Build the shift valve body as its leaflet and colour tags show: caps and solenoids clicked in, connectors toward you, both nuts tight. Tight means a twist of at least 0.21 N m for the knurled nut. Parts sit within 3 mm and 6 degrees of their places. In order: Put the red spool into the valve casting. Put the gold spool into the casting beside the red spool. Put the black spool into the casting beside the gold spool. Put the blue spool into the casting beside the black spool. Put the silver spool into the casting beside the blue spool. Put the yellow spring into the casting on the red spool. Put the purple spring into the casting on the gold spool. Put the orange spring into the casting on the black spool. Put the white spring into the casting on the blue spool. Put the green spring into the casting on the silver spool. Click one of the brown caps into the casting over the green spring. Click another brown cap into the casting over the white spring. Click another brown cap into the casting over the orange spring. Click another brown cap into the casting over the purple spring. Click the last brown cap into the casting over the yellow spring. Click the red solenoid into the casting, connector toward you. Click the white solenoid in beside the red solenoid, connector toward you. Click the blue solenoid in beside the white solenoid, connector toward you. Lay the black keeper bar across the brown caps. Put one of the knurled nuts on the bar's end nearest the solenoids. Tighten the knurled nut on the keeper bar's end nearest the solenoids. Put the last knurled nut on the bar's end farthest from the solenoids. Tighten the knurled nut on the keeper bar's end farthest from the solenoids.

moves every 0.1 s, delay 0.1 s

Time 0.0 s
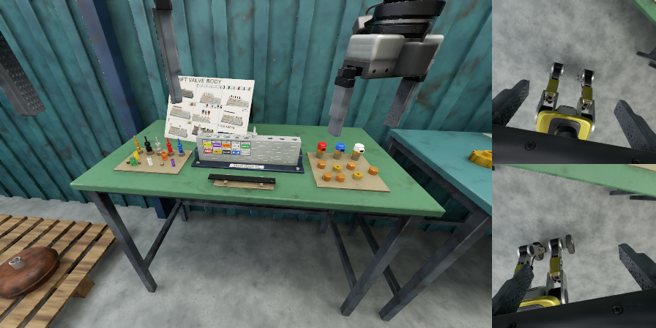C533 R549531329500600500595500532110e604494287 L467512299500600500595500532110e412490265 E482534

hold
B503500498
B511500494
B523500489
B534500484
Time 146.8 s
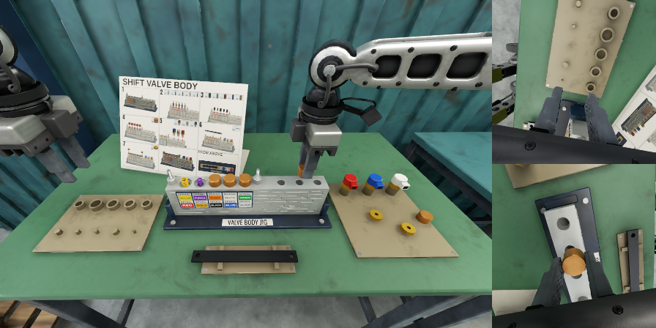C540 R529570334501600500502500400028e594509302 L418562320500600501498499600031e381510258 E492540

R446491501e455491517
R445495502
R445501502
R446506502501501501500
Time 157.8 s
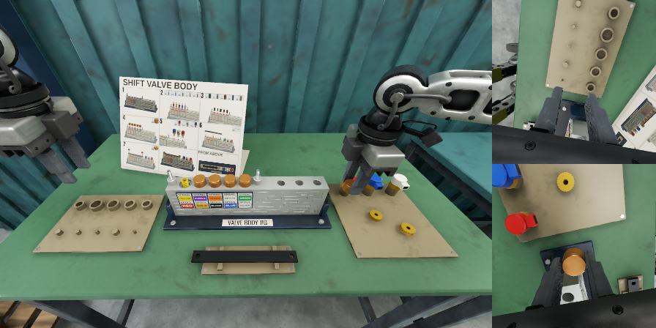C540 R553577330501600500502500400028e610514290 L418562320500600501498499600031e381510258 E492540

R446485503e464484531
R446486503e461485529
R446487503e458486526
R446487503e455488523
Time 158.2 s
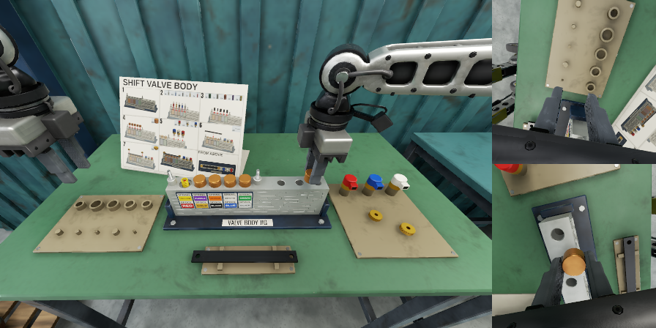C540 R530571331501600500502500400028e592508303 L418562320500600501498499600031e380510258 E492540

R445488504e453489520
R445492503
R445498503
R445502503
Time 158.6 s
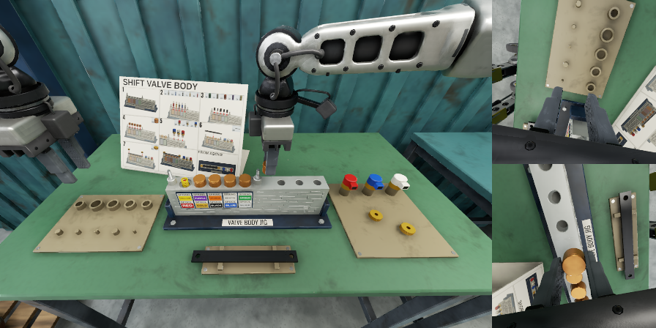C540 R509567332501600500502500400028e577505309 L418562320500600501498499600031e381510258 E492540

R445506504
R445508504
R446509503
R448509503
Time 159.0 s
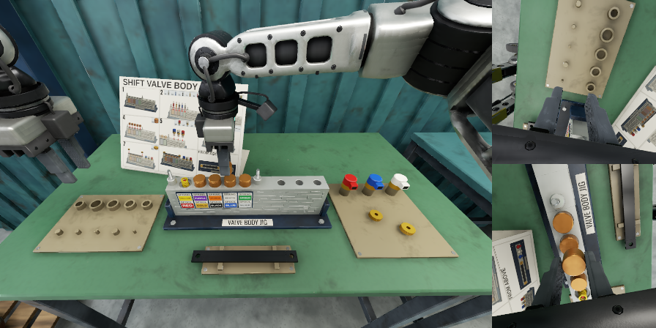C540 R485569333501600500502500400028e554507313 L418562320500600501498499600031e381510258 E492540

R457507504
R467506503
R479506503
R489507502
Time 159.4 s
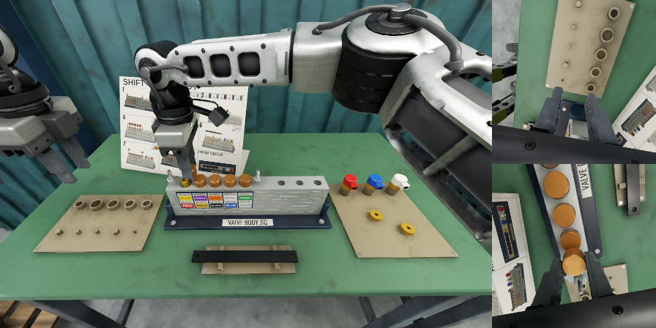C540 R466572334500600500502500400028e534512311 L418562320500600501498499600031e381510258 E492540

R496504501
hold
R500500500500501500500
hold
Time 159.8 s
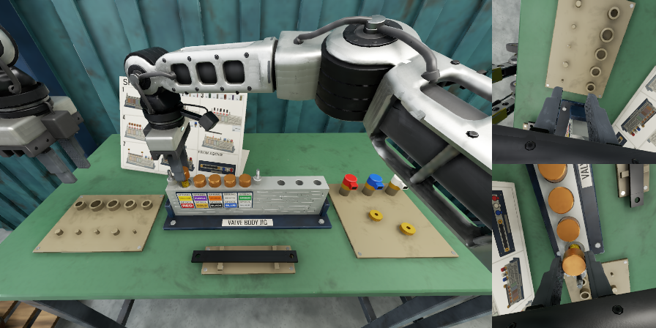C540 R463574334500600500502500400028e531513311 L418562320500600501498499600031e380510258 E492540

hold
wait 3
R501500500
hold
hold
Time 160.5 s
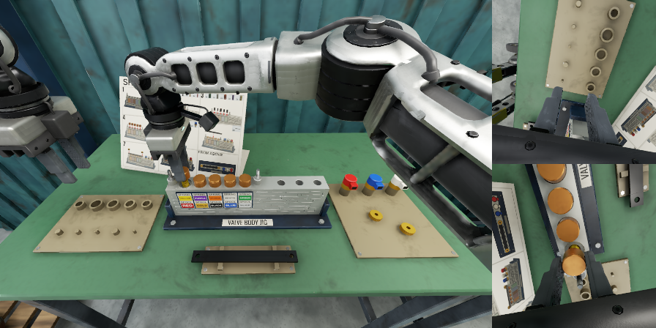C540 R463574334500600500502500400028e531513311 L418562320500600501498499600031e380510258 E492540

hold
R500506500
R500511499
R500513499
R499511500
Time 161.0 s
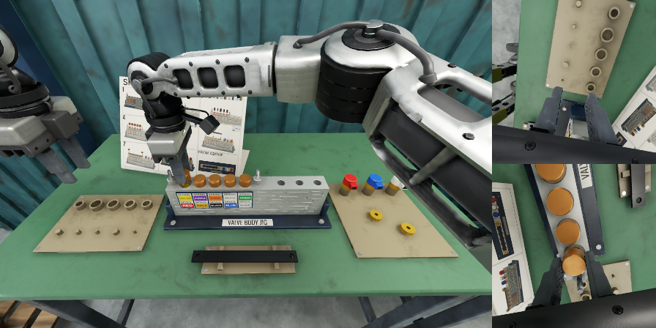C540 R463577334500600500502500400028e531515311 L418562320500600501498499600031e381510258 E492540

R500509500
R500508500e499501500
R500508500e499501500
R500511500e499503500
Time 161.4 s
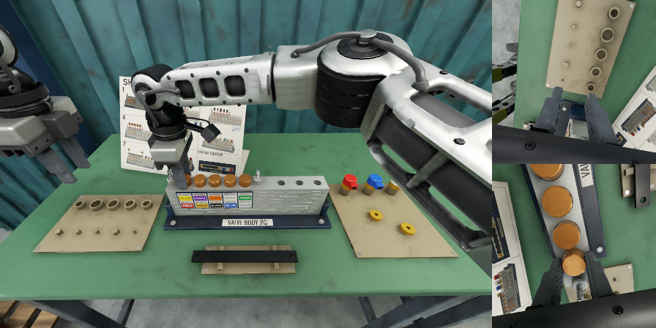C540 R463580334500600500501500400028e531516311 L418562320500600501498499600031e380510258 E492540

R500511500
hold
hold
hold
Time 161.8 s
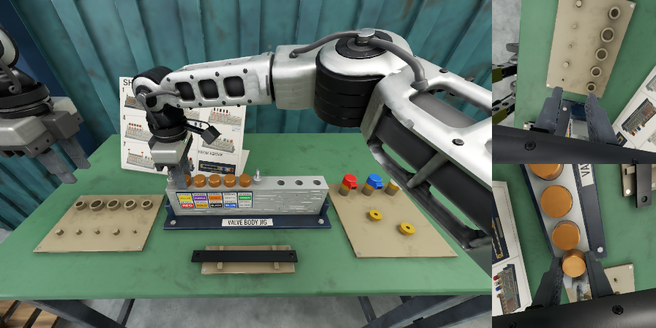C540 R462581334500600500501500400028e530516312 L418562320500600501498499600031e380510259 E492540

R501504500
R501499500
R501498500
hold
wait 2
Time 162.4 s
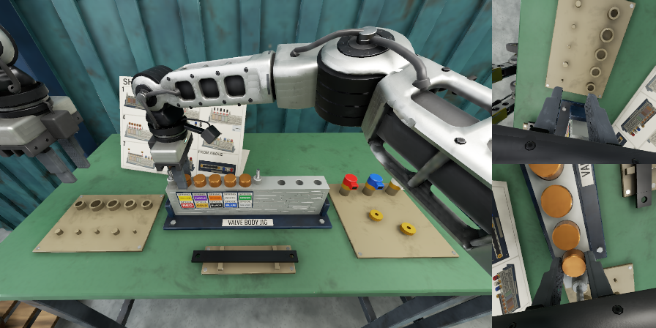C540 R463580334500600500501500400028e531515311 L418562320500600501498499600031e381510258 E492540

R500498500500500500514
R500498500500500500513
hold
hold
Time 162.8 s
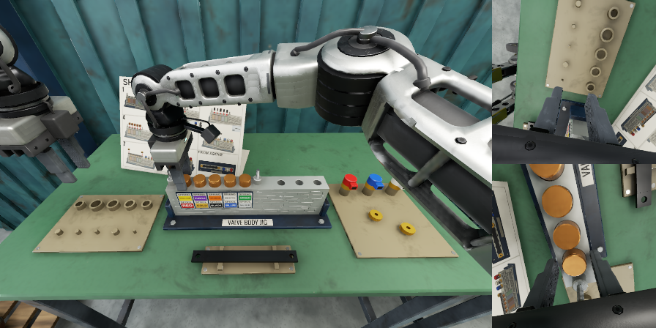C540 R463580334500600501501501400041e531515311 L418562320500600501498499600031e380510258 E492540

R500499500
R500493500
R501486500
R504482500
R509482501500500500522
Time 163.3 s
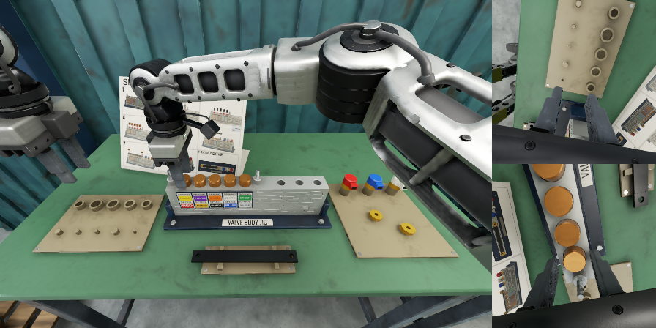C540 R463577334500600500501500400041e531514311 L418562320500600501498499600031e381510258 E492540

R517487502
R525493503
R535496504
R544496505
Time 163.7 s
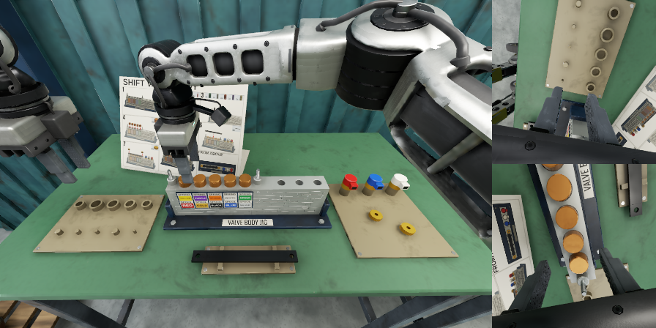C540 R470571335500600501501501400063e538510312 L418562320500600501498499600031e381510258 E492540

R550496506
R552497507
R553497507
R554497506
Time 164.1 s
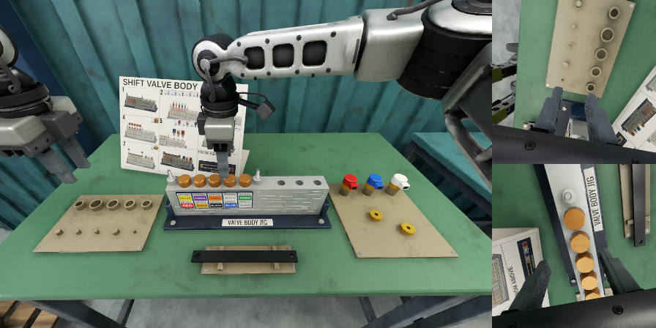C540 R490570338499600501501501400063e558508313 L418562320500600501498499600031e380510258 E492540

R554500506e544498490
R553504507
R552507507
R553511506
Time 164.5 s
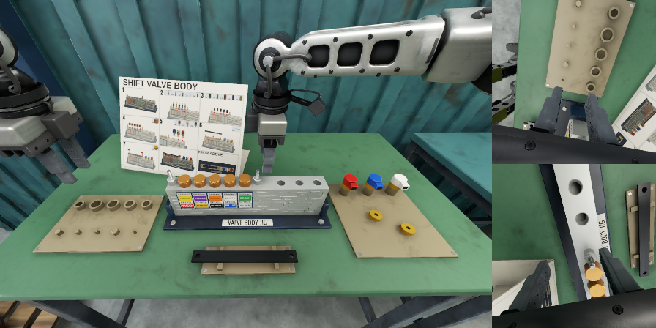C540 R513570341499600501501501400063e579508309 L418562320500600501498499600031e380510258 E492540

R553513506
R552514506
R551513506
R551513507e527508481
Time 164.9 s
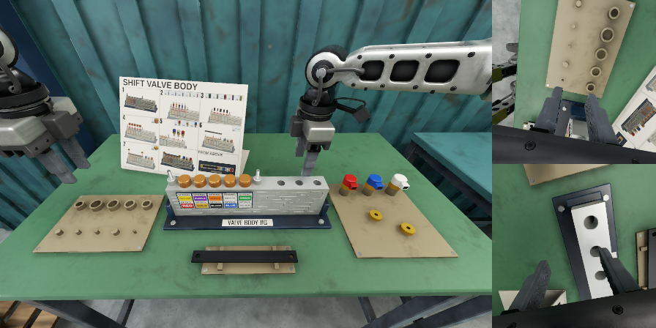C540 R536575343499600500501500400063e595513302 L418562320500600501498499600031e380510258 E492540

R552515507
R551515506
R546515505
R538513505
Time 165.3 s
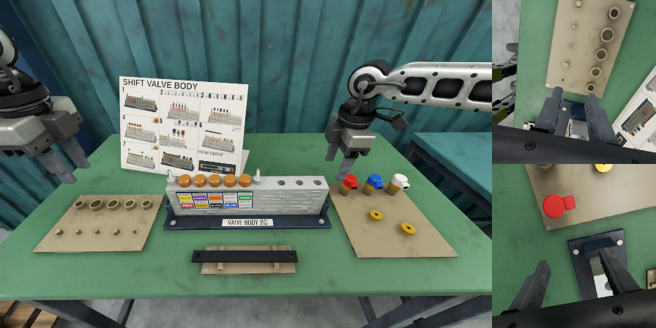C540 R559581346499600500501500400063e607517293 L418562320500600501498499600031e380510258 E492540

R528510504
R519507503
R510503501
R503501500
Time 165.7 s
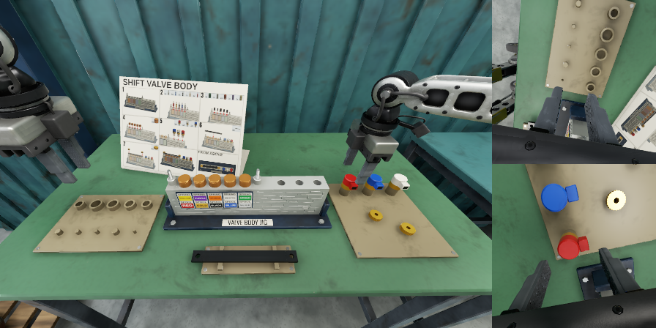C540 R571586348499600500502500400063e612521289 L418562320500600501498499600031e380510258 E492540

hold
hold
hold
R500507500
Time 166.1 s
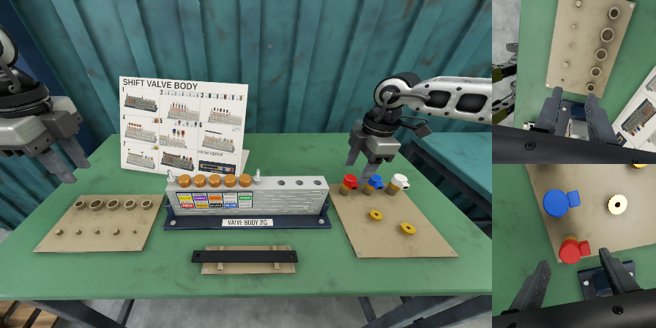C540 R572586348500600500501500400063e612521289 L418562320500600501498499600031e381510258 E492540

R500515500
R500518500499500499500
R500517500
R500515500
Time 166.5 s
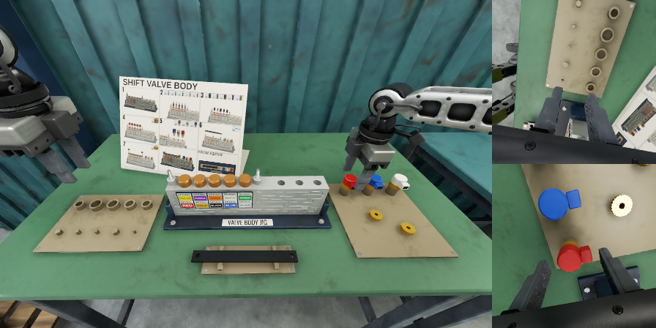C540 R572592348501600499502499400063e612522290 L418562320500600501498499600031e380510258 E492540

R500513500e499500501
R500508500
hold
hold
